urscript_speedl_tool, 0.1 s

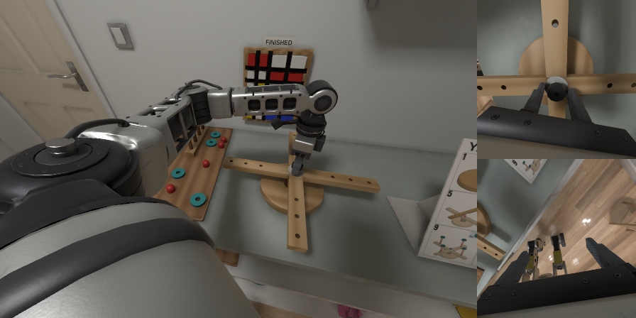R 361 204 -8, 0 100 0, 65 0 -76, 110. L 181 354 374, 0 100 0, 46 0 89, 44. Base. Head 49 41. Camera 473, 0 66 75, 100 0 0

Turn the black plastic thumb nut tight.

speedl(in_tool([0.000, 0.000, 0.000, 0.00, 0.00, 0.00]), a=5) # right
rq_move(0) # right
speedl(in_tool([0.001, 0.006, 0.001, 0.06, -0.03, -1.92]), a=5) # left
rq_move(154) # left
set_base([0.000, 0.000, 0.00])
set_head([0.00, 0.00])
